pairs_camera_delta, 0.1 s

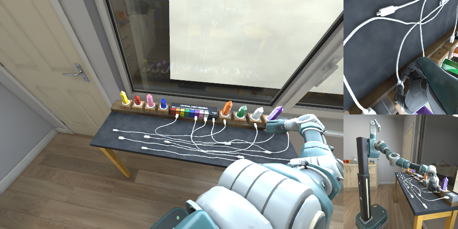R 630 86 781, 46 -1 89, -85 28 45, 1, tips 18 36 106, 19 58 108, 7 45 63, -10 42 56, -22 42 51. Base. Head -35 48. Camera 694, 0 -67 -74

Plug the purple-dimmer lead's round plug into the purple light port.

position x=-1 y=-7 z=+3 rotation rx=+0.0 ry=-0.4 rz=-0.3 grip=-1 thumb thumb_x=+2 thumb_y=+25 thumb_z=-18 index index_x=+6 index_y=-26 index_z=-23 middle middle_x=+0 middle_y=+0 middle_z=+0 ring ring_x=+0 ring_y=+0 ring_z=+0 little little_x=+0 little_y=+0 little_z=+0 | base forward=+0 left=+0 turn_left=+0.0
